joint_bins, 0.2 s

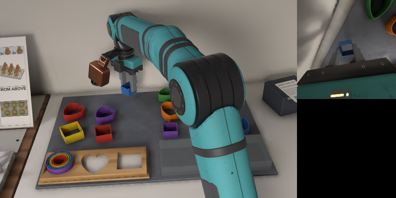R joints -12 26 77 0 77 -116, 893 174 67, 0 0 -100, -79 -62 0, 38. Camera -168 233 734, 82 -10 -57, -16 -99 -6

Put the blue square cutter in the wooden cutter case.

125 115 146 128 123 150 66
